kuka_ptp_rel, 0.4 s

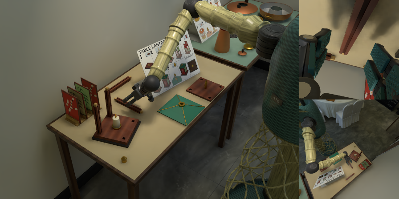R joints 87 82 56 113 30 69 -63, 585 -655 68, 32 -56 -76, 87 50 0, 65. Torso joints 734. Base. Camera 1037 709 1222, -30 -72 -63, -92 39 -1

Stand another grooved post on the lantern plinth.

PTP_REL {A1 -1.37, A2 -1.95, A3 -1.29, A4 -4.57, A5 -0.53, A6 -3.84, A7 1.14}
GRIP(48.1)
